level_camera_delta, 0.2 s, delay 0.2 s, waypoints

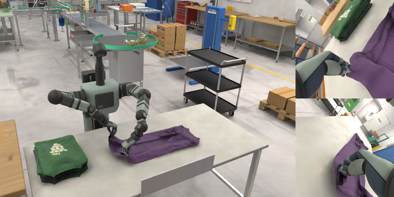R -228 1033 1583, 0 100 -1, 90 0 44, 0, tips 13 35 105, 18 41 105, 5 42 107, -10 38 103. L -107 1035 1363, 1 100 0, 91 -1 42, 0, tips 13 -35 106, 19 -44 106, 3 -40 106, -10 -38 102. Base. Camera 1925, 1 43 90, 100 -2 0

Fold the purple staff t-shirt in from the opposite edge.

R464530489500500500500t503531483i497481489m499488493r500500500 L469530478500500499500t503465481i496521489m501511494r500500500 B501499500
